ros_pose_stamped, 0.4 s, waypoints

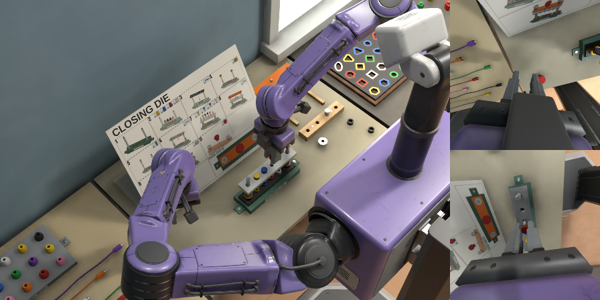R 398 -21 133, 0 0 -100, -100 0 0, 14. L 429 263 132, 0 0 -100, -50 -87 0, 26. Base. Camera -234 704 1496, 43 -39 -81, -69 -72 -2
right_pose: {position: {x: 0.3980, y: -0.0209, z: 0.1332}, orientation: {x: 0.707, y: -0.707, z: -0.001, w: 0.000}}
right_gripper: {position: 0.0145}
left_pose: {position: {x: 0.4288, y: 0.2633, z: 0.1317}, orientation: {x: 0.966, y: -0.258, z: -0.001, w: 0.001}}
left_gripper: {position: 0.0262}
base: {forward: 0.0000, left: 0.0000, turn_left: 0.000}

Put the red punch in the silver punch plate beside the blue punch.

right_pose: {position: {x: 0.3980, y: -0.0207, z: 0.1114}, orientation: {x: 0.707, y: -0.707, z: 0.000, w: 0.000}}
right_gripper: {position: 0.0005}
left_pose: {position: {x: 0.4288, y: 0.2634, z: 0.1316}, orientation: {x: 0.966, y: -0.258, z: -0.001, w: 0.001}}
base: {forward: -0.0001, left: 0.0000, turn_left: 0.000}
